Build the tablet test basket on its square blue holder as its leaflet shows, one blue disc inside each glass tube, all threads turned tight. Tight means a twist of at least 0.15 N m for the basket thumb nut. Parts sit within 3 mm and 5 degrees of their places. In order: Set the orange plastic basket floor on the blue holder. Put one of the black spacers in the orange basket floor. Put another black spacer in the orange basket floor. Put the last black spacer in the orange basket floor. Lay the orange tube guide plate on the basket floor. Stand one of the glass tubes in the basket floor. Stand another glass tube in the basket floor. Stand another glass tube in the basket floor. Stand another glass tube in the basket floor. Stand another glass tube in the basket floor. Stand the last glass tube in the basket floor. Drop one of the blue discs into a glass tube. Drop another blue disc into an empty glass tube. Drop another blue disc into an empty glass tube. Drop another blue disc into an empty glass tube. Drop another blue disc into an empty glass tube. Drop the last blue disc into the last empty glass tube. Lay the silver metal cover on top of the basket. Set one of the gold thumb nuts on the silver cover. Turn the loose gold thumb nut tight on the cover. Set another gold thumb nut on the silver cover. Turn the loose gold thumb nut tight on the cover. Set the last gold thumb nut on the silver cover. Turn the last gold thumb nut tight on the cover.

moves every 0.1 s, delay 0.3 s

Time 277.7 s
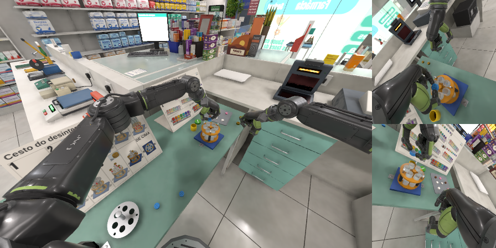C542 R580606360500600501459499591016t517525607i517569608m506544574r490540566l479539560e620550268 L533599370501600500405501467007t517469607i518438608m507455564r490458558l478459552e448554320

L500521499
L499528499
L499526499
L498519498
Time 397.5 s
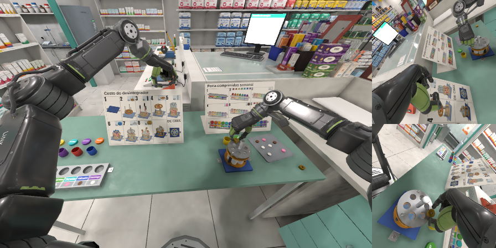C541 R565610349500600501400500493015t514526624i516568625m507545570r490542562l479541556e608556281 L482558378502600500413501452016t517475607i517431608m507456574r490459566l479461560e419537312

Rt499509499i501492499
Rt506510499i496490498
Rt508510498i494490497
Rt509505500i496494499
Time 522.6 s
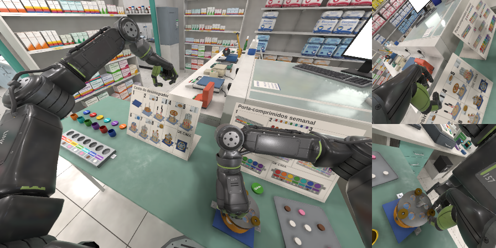C541 R537608279500600501507501400009t515531624i516564625m507545562r490543556l478542551e603561286 L482557378502600500413501452016t517475607i517431608m507456574r490459566l479461560e420537312

Rt500503499i500497499m500500501r500500501l500500501
Rt500496500i500505500m500500502r500499502l500499502
Rt498496500i502505500m500500503r500499502
Rt493498500i507503500m500500503r500499502l501499502
Rt488502500i512497500r500500502
R501499499t487506500i513494500m500500502l501500502
Rt491508500i508493500r500500501
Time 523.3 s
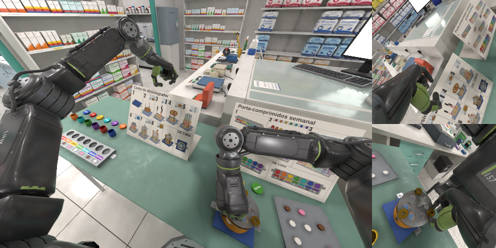C541 R537609278500600501507501400013t515528624i516567625m507545564r490542558l478541553e603561286 L482557378502600500413501452016t517475607i517431608m507456574r490459566l479461560e420537312

Rt499509499i501492499r500500501
Rt506510499i496490498m500500501r500500501
Rt508510499i494490498l500500501
Rt508505500i495494498
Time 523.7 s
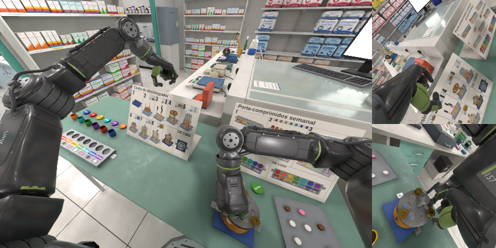C541 R537609278500600501507501400007t501532624i530562625m507545567r490542560l479541555e603561285 L482557378502600500413501452016t517475607i517431608m507456574r490459566l479461560e420537312

Rt509505500m500500501r500500501
Rt509505499i495495497
Rt510506498i495495497
Rt511506497i494494497
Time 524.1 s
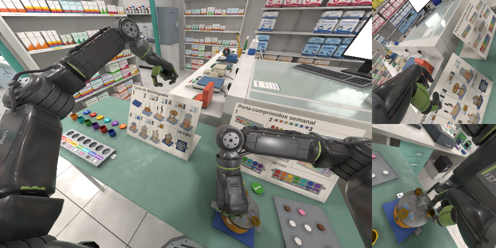C541 R537609279500600501507501400000t502537624i527558625m507545568r490542561l478541556e603561285 L482557378502600500413501452016t517475607i517431608m507456574r490459566l479461560e420537312

Rt511507497i494493497
Rt511508497i495492497
Rt509509497i496491497
Rt508510497i498491498
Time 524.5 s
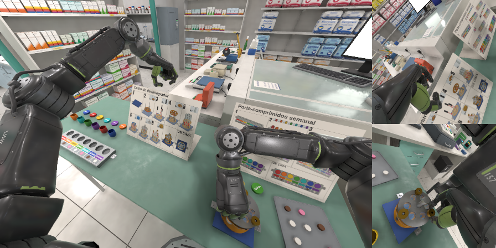C541 R537609279500600501507501400005t507533624i523561625m507545569r490542561l478541556e603561285 L482557378502600500413501452016t517475607i517431608m507456574r490459566l479461560e420537312

Rt503499500i498502500
Rt502496500i499505500
hold
Rt495498500i504503500
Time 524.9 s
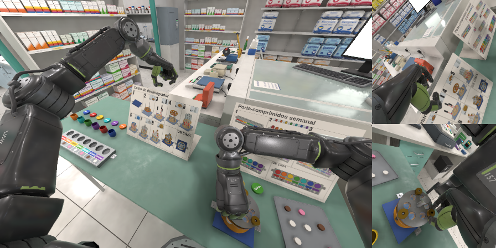C541 R537609279500600501507501400009t515530624i516563625m507545569r490542561l478541556e603561286 L482557378502600500413501452016t517475607i517431608m507456574r490459566l479461560e420537312

Rt488501500i510499500
Rt485505500i514495500
Rt487507500i512493500
Rt496508500i505492500
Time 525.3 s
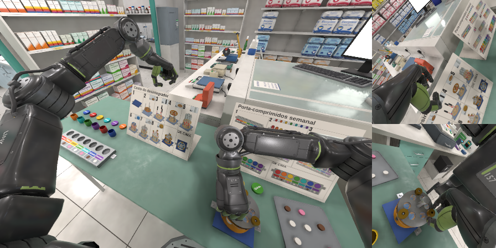C541 R537609279500600501507501400015t515527624i516567625m507545569r490542561l478541556e603561285 L482557378502600500413501452016t517475607i517431608m507456574r490459566l479461560e420537312

Rt504510499i498491498
Rt509511499i494489498
Rt509506499i495493498
hold
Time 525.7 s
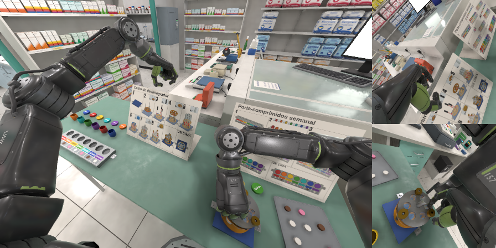C541 R537609279500600501507501400005t499533624i531561625m507545569r490542561l478541556e603561285 L482557378502600500413501452016t517475607i517431608m507456574r490459566l479461560e420537312

Rt509505499i496495497
Rt509506498i494495497
Rt510506498i494495497
Rt511507498i494494498
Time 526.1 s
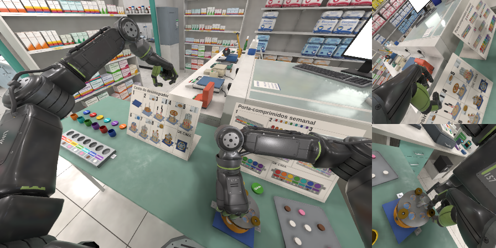C541 R537609278500600501507501400001t503536624i527557625m507545569r490542561l478541556e603561285 L482557378502600500413501452016t517475607i517431608m507456574r490459566l479461560e420537312

Rt511508497i495493497
Rt510509497i495492497
Rt509510497
Rt504500500i497501500
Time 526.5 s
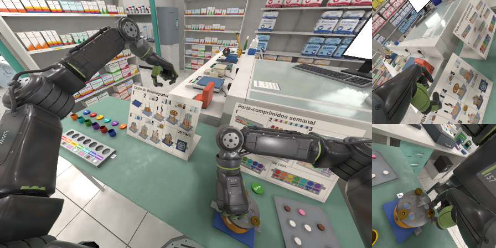C541 R537609278500600501507501400006t508532624i522561625m507545569r490542561l478541556e603561286 L482557378502600500413501452016t517475607i517431608m507456574r490459566l479461560e420537312

Rt503497500i499504500
Rt502496499i499505500
Rt498497500i501504500
Rt491499500i507501500
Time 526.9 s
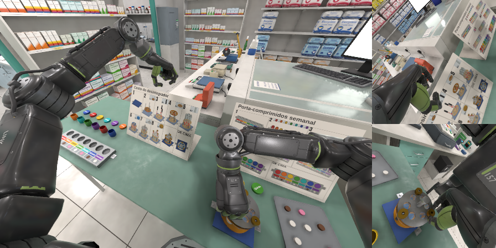C541 R537609278500600501507501400009t515530624i516563625m507545569r490542561l478541556e603561286 L482557378502600500413501452016t517475607i517431608m507456574r490459566l479461560e420537312

Rt486504500i513496500
Rt486507500i514493500
Rt492508500i508492500
Rt500509500i500492499
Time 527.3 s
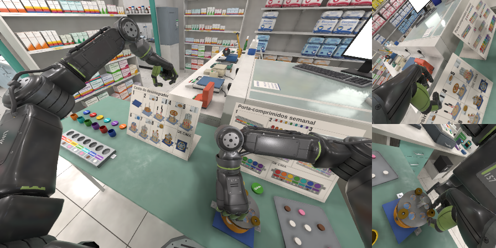C541 R537609279500600501507501400016t513526624i517568625m507545569r490542561l478541556e603561285 L482557378502600500413501452016t517475607i517431608m507456574r490459566l479461560e420537312

Rt507511499i495490498
Rt508510498i494490497
Rt509506499i496494498
Rt509505499i496495498
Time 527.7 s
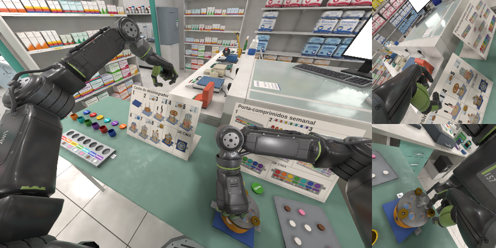C541 R537609279500600501507501400003t500535624i530559625m507545569r490542561l478541556e603561285 L482557378502600500413501452016t517475607i517431608m507456574r490459566l479461560e420537312

Rt510505499i495495498
Rt510505498i494495497
Rt511506498i494494497
Rt511508497i494493497
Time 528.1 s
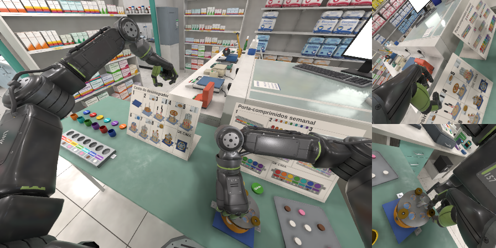C541 R537609278500600501507501400001t503536624i527558625m507545569r490542561l478541556e603561285 L482557378502600500413501452016t517475607i517431608m507456574r490459566l479461560e420537312

Rt510509497i495492497
Rt509510497i496492497
Ri498491498
Rt503499500i498503500
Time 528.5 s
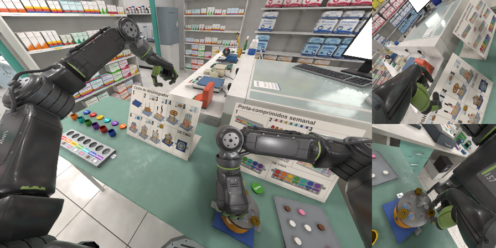C541 R537609278500600501507501400007t509531624i520562625m507545569r490542561l478541556e603561286 L482557378502600500413501452016t517475607i517431608m507456574r490459566l479461560e420537312

Rt502496500i499505500
Rt500496500i500505500
Rt494498500i505503500 L501499498
Rt488502500i512498500
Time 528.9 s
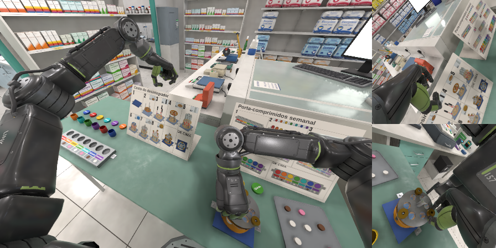C541 R537609279500600501507501400009t515530624i515563625m507545569r490542561l478541556e603561285 L482557378502600500413501452016t517475607i517431608m507456574r490459566l479461560e420537312

Rt485506500i514494500
Rt489508500i510492500
Rt497509499i503492499
Rt505510499i497491498
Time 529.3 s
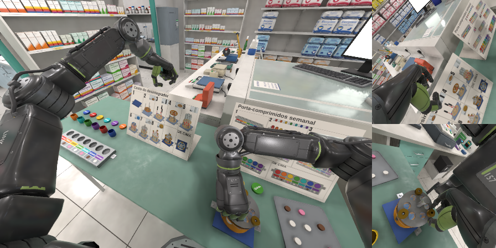C541 R537609278500600501507501400015t510527625i521568625m507545569r490542561l478541556e603561286 L482557378502600500413501452016t517475607i517431608m507456574r490459566l479461560e420537312

Rt508510498i494490497
Rt509506500i495493499
Ri496494498
Rt510505499i496494498
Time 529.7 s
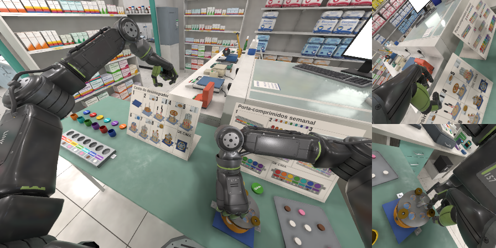C541 R537609279500600501507501400000t501536624i529558625m507545569r490542561l478541556e603561285 L482557378502600500413501452016t517475607i517431608m507456574r490459566l479461560e420537312

Rt510505498i495495497
Rt511506498i494495497
Rt511507498i494494497
Rt511508497i494493497
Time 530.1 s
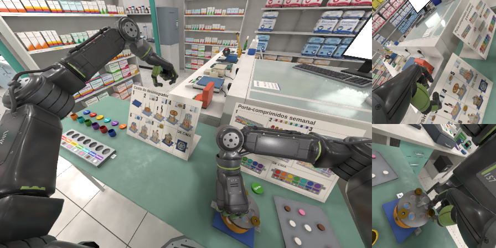C541 R537608278500600501507501400002t503535625i526558625m507545569r490542561l478541556e603561286 L482557378502600500413501452016t517475607i517431608m507456574r490459566l479461560e420537312

Rt510509497
Rt509510497
Rt504500499i498501500
Rt503497499i498504500
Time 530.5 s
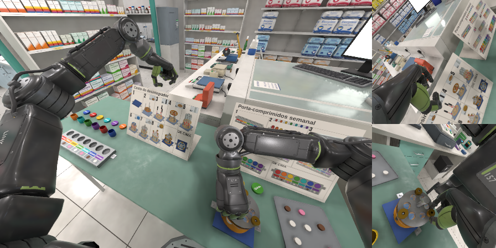C541 R537609279500600501507501400008t510531625i519562625m507545569r490542561l478541556e603561286 L482557378502600500413501452016t517475607i517431608m507456574r490459566l479461560e420537312

Rt501496499i498505500
Rt497497500i503504500
Rt490500500i509500500
R500500499t486505500i514496500
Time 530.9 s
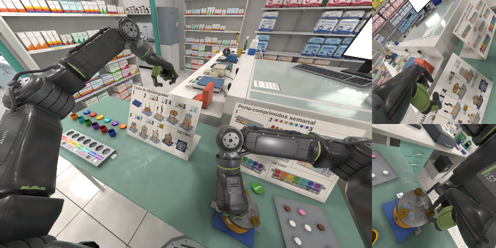C541 R537609279500600501507501400011t516529624i515565625m507545569r490542561l478541556e603561286 L482557378502600500413501452016t517475607i517431608m507456574r490459566l479461560e420537312

Rt486508500i513493500
Rt493508500i506492499
Rt502509500i499491499
Rt508510499i494490498
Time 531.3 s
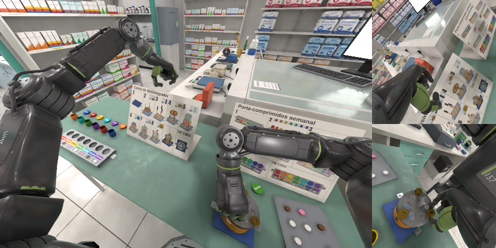C541 R537609279500600501507501400013t507528624i524566625m507545569r490542561l478541556e603561286 L482557378502600500413501452016t517475607i517431608m507456574r490459566l479461560e420537312

Rt509507500
Rt508505500
Rt509505500i496494498
Rt509505498i495494497
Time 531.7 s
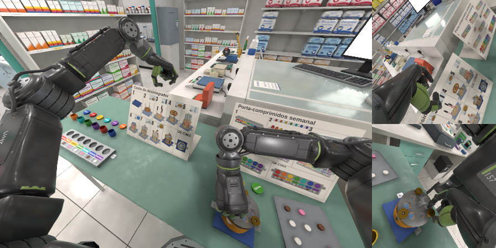C541 R537609279500600501507501400000t502537624i529557625m507545569r490542561l478541556e603561286 L482557378502600500413501452016t517475607i517431608m507456574r490459566l479461560e420537312

Rt510505498i494494497
Rt510506497i493494497
Rt511507497i494493497
Rt510509497i494492497
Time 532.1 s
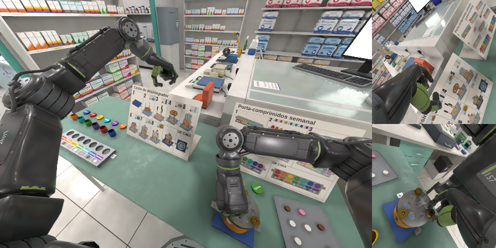C541 R537609279500600501507501400002t505535625i526559625m507545569r490542561l478541556e603561286 L482557378502600500413501452016t517475607i517431608m507456574r490459566l479461560e420537312

Rt509510497
Rt504500500i497501500
Rt502498500i499503500
Rt502496500i500505500
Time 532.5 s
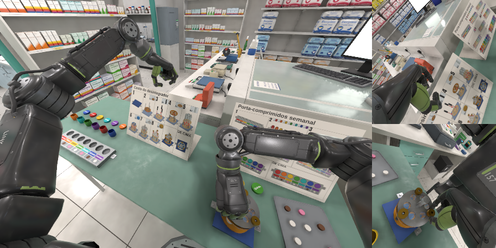C541 R537609279500600501507501400008t512531624i518563625m507545569r490542561l478541556e603561286 L482557378502600500413501452016t517475607i517431608m507456574r490459566l479461560e420537312

Rt499497500i501504500
Rt493499500i507502500
Rt487503500i512497500
Rt485507500i513493500
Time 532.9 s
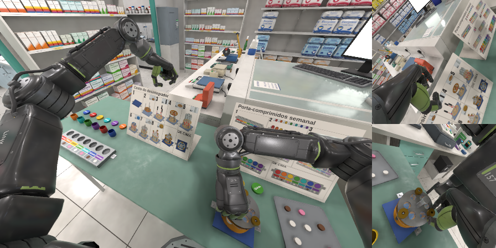C541 R537609279500600501507501400012t516528624i515566625m507545569r490542561l478541556e603561286 L482557378502600500413501452016t517475607i517431608m507456574r490459566l479461560e420537312

Rt491508500i509492500
Rt499509499i502492499
Rt506510499i496490498
Rt508510498i494490497
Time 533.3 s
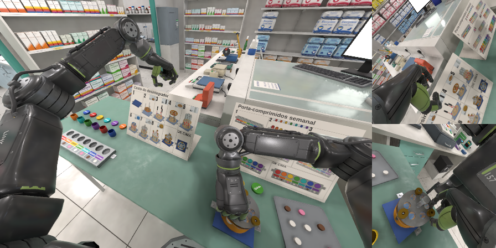C541 R537609279500600501507501400011t504529625i527565625m507545569r490542561l478541556e603561286 L482557378502600500413501452016t517475607i517431608m507456574r490459566l479461560e420537312

Rt508505500i495494498
Rt508505500
Rt509504499i495494498
Rt510505498i495494497
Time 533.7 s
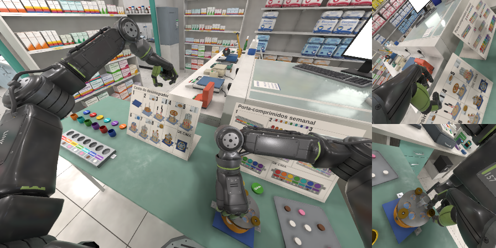C541 R537609279500600501507501400000t502537624i528557625m507545569r490542561l478541556e603561286 L482557378502600500413501452016t517475607i517431608m507456574r490459566l479461560e420537312

Rt511506498i494494497
Rt511507498i494494497
Rt510508497i494493497
Rt510509497
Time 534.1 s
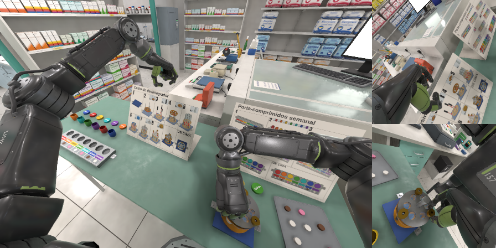C541 R537609279500600501507501400004t505534624i525560626m507545569r490542561l478541556e603561286 L482557378502600500413501452016t517475607i517431608m507456574r490459566l479461560e420537312

Rt508510497
Rt504499500i498502500
Rt502496500i498505500
Rt501496500
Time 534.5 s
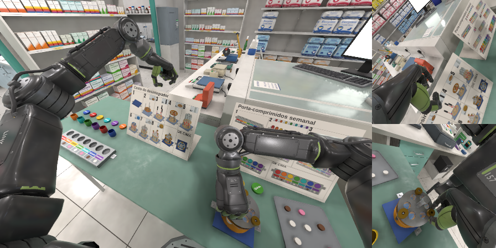C541 R537609279500600501507501400008t513531624i517563625m507545569r490542561l478541556e603561286 L482557378502600500413501452016t517475607i517431608m507456574r490459566l479461560e420537312

Rt495497500i504503500
Rt489501500i511499500
Rt485505500i514495500
Rt487508500i512493500
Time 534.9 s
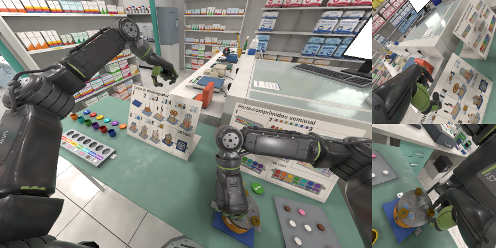C541 R537609279500600501507501400014t516528624i515567625m507545569r490542561l478541556e603561286 L482557378502600500413501452016t517475607i517431608m507456574r490459566l479461560e420537312

Rt495509499i504492499
Rt504510499i498491499
Rt509510499i494489498
Rt509506499i495493498
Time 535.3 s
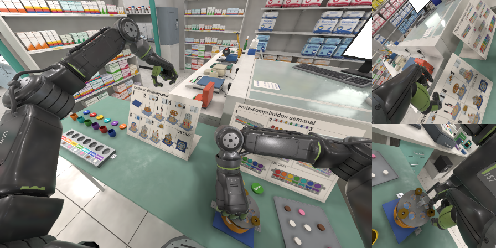C541 R537609279500600501507501400009t501530625i529564625m507545569r490542561l478541556e603561286 L482557378502600500413501452016t517475607i517431608m507456574r490459566l479461560e420537312

hold
Rt509505499i496494497
Rt510505499i495494498
Ri494494497
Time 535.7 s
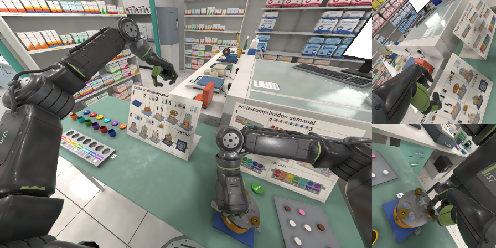C541 R537609279500600501507501400000t503537624i528558625m507545569r490542561l478541556e603561286 L482557378502600500413501452016t517475607i517431608m507456574r490459566l479461560e420537312

Rt511506498i493494497
Rt511507497i494493497
Rt511509497i495492497
hold
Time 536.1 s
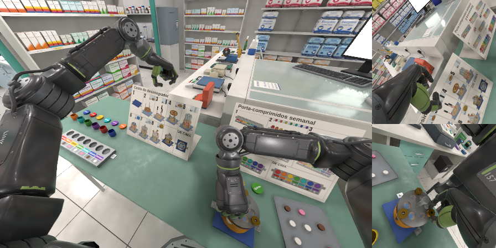C541 R537609279500600501507501400004t506534624i524560626m507545569r490542561l478541556e603561286 L482557378502600500413501452016t517475607i517431608m507456574r490459566l479461560e420537312

Rt504500500i497501500
Rt503497499i499504500
Rt502496499i499505500
Rt498497500i502503500
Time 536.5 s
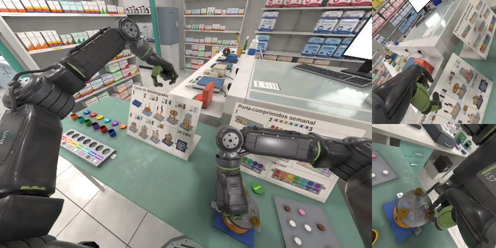C541 R537609279500600501507501400009t514531624i516563625m507545569r490542561l478541556e603561286 L482557378502600500413501452016t517475607i517431608m507456574r490459566l479461560e420537312

Rt491499500i507501500
Rt486504500i513496500
Rt486507500i514493500
Rt492508500i508492500
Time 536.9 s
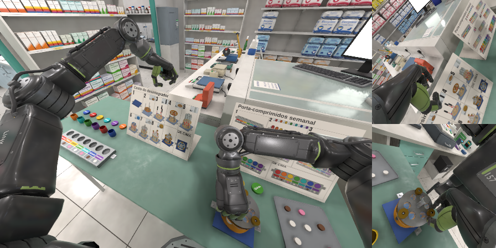C541 R537609279500600501507501400014t516527624i516568625m507545569r490542561l478541556e603561286 L482557378502600500413501452016t517475607i517431608m507456574r490459566l479461560e420537312

Rt500509500i500492499
Rt507510499i495490498
Rt508510499i494490497
Rt508505500i495494498
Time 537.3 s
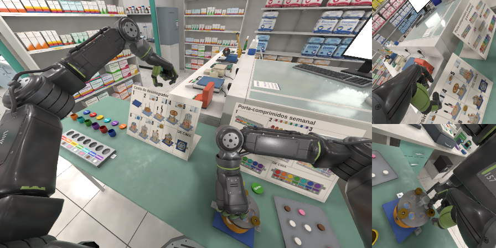C541 R537609279500600501507501400006t500532624i531561626m507545569r490542561l478541556e603561286 L482557378502600500413501452016t517475607i517431608m507456574r490459566l479461560e420537312

Rt508505500
Rt510505499i495495498
Rt510505498i494494497
Rt511506497i494494497
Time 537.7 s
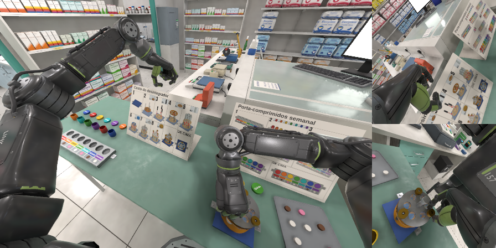C541 R537609279500600501507501400000t502537624i528558625m507545569r490542561l478541556e603561286 L482557378502600500413501452016t517475607i517431608m507456574r490459566l479461560e420537312

Rt511507497i494493497
Rt510509497i495492497
Rt509510497
Ri498491497
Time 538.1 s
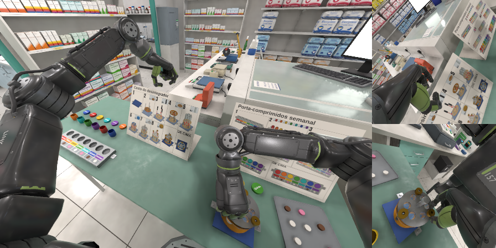C541 R537609279500600501507501400006t507533624i522561626m507545569r490542561l478541556e603561286 L482557378502600500413501452016t517475607i517431608m507456574r490459566l479461560e420537312

Rt503498500i498502500
Rt502496500i498505500
Rt500496500i500505500
Rt494498500i505503500
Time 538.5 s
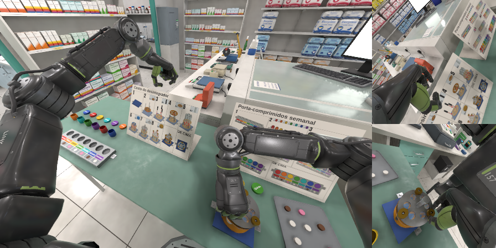C541 R537609279500600501507501400009t514531624i516563625m507545569r490542561l478541556e603561286 L482557378502600500413501452016t517475607i517431608m507456574r490459566l479461560e420537312

Rt488502500i512498500
Rt485506500i514494500
Rt489508499i510492499
Rt497509499i503492499
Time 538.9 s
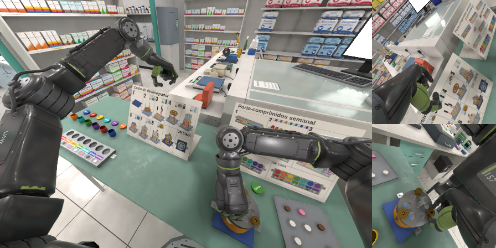C541 R537609279500600501507501400015t514527624i516568625m507545569r490542561l478541556e603561286 L482557378502600500413501452016t517475607i517431608m507456574r490459566l479461560e420537312

Rt505510499i497491498
Rt508510499i494490498
Rt509505500i495493499
Ri496494498
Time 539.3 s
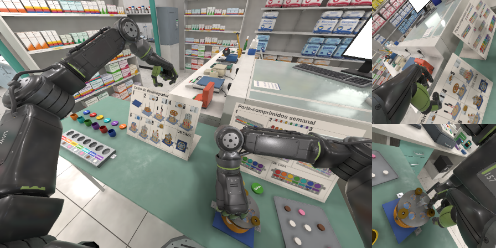C541 R537609279500600501507501400004t500534624i530560625m507545569r490542561l478541556e603561286 L482557378502600500413501452016t517475607i517431608m507456574r490459566l479461560e420537312

Rt509505499i496494497
Rt510505498i495494497
Rt511506498i494494497
Rt511506497i494494497
